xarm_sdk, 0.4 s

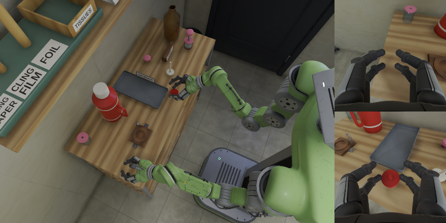R 566 -172 887, 74 35 -57, 43 -90 0, 60, tips 18 -38 147, 18 38 147, -18 30 148, -18 -29 148. L 582 292 896, 77 15 -62, 18 -98 0, 22, tips 18 19 146, 18 -19 147, -18 -19 147, -18 19 147. Base. Camera 343 388 1954, 17 -37 -91, -90 -43 1
right.set_servo_cartesian([566.4, -172.2, 887.2, 179.5, -55.2, 25.6])
right.set_gripper_position(404)
right.move_thumb(18.4, -38.2, 146.6)
right.move_index(18.4, 37.8, 146.5)
right.move_middle(-18.4, 29.5, 147.7)
right.move_ring(-18.4, -29.3, 147.7)
left.set_servo_cartesian([582.3, 292.4, 896.0, -179.5, -51.9, 10.3])
left.set_gripper_position(151)
left.move_thumb(18.4, 19.3, 146.5)
left.move_index(18.4, -19.1, 146.7)
left.move_middle(-18.4, -19.1, 146.7)
left.move_ring(-18.4, 19.1, 146.7)
base.move(0.0, 0.0, 0.0)

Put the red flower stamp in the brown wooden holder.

right.set_servo_cartesian([563.0, -71.7, 895.0, 180.1, -55.1, 30.8])
right.move_index(18.4, 38.1, 146.6)
right.move_middle(-18.4, 25.4, 147.2)
right.move_ring(-18.4, -25.2, 147.2)
left.set_servo_cartesian([582.4, 292.5, 895.9, -179.5, -51.9, 10.2])
left.set_gripper_position(152)
left.move_thumb(18.4, 19.3, 147.1)
left.move_index(18.4, -19.4, 146.8)
left.move_middle(-18.4, -19.4, 146.8)
left.move_ring(-18.4, 19.4, 146.8)
base.move(0.0, 0.1, 0.0)
